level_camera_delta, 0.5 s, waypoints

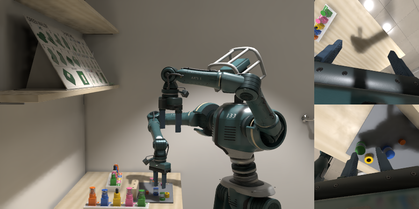R 14 543 1819, 0 100 1, -72 -1 69, 43. L 51 196 1434, 0 100 0, 48 0 -88, 110. Base. Camera 1485, 0 7 100, 100 0 0

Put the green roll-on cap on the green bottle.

R513513487500500500500 L500501500 B500500500
